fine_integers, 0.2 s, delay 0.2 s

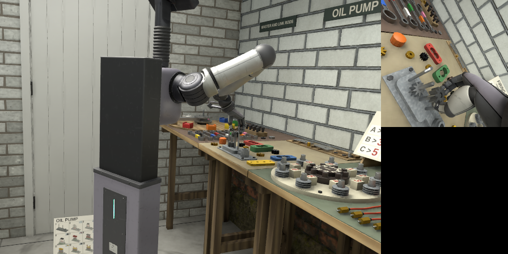R 418 -147 950, -3 -11 -99, 93 -37 2, 23, tips 12 23 104, 18 59 106, 3 58 105, -11 53 102. Base. Camera -897 -892 1203, 78 60 -16, 62 -79 6
41820,-14682,95020,25389,17155,-1251,2322,1209,2260,10401,1797,5854,10567,339,5830,10516,-1060,5313,10165,0,0,0

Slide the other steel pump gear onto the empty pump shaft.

41838,-14731,90679,25382,17155,-1236,826,1495,3760,10000,1758,4803,10322,343,5348,10378,-1062,5306,10167,15,-1,0
